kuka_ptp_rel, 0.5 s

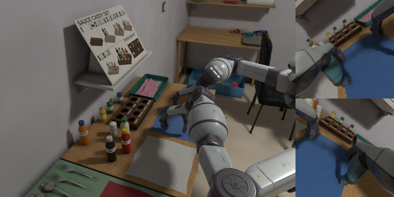R joints 116 43 -73 125 -128 95 -103, 695 -76 40, 0 0 -100, 100 -5 0, 74, tips 21 11 154, 30 105 155, 6 105 155. L joints 124 50 -82 125 56 -85 73, 701 114 38, 0 0 -100, -100 3 0, 74, tips 21 -10 153, 30 -105 154, 6 -105 154. Torso joints 261. Base. Camera 525 982 768, 30 -79 -53, -94 -35 0

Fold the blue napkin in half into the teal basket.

R: PTP_REL {A1 -0.40, A2 0.02, A3 -0.29, A4 -0.19, A5 -0.52, A6 -0.41, A7 -0.04}
R: GRIP(74.5)
L: PTP_REL {A1 -0.39, A2 -0.10, A3 -0.17, A4 -0.19, A5 -0.46, A6 0.25, A7 0.03}
L: GRIP(74.8)
